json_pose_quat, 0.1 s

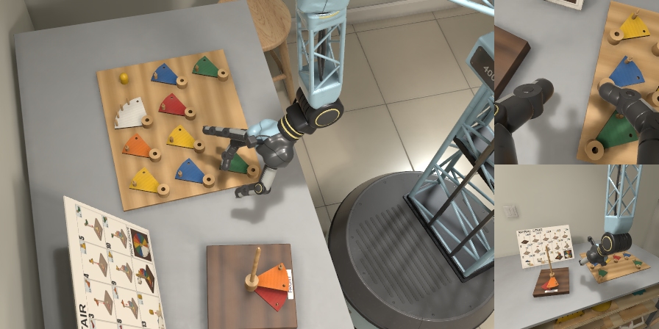R 630 -223 127, 67 -4 -75, -2 -100 4, 52, tips 0 -39 176, 30 125 157, 0 36 178, -30 124 157. Camera 987 344 1433, -27 -39 -88, -88 47 6
{"arm": {"position": [0.630, -0.223, 0.127], "rotation": [0.023, 0.934, -0.002, 0.356], "gripper": 0.052, "thumb": [0.000, -0.039, 0.176], "index": [0.030, 0.125, 0.157], "middle": [0.000, 0.036, 0.178], "ring": [-0.030, 0.124, 0.157]}}

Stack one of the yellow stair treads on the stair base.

{"arm": {"position": [0.633, -0.267, 0.124], "rotation": [-0.009, 0.930, 0.074, 0.360], "thumb": [0.000, -0.038, 0.176], "index": [0.030, 0.126, 0.157]}}
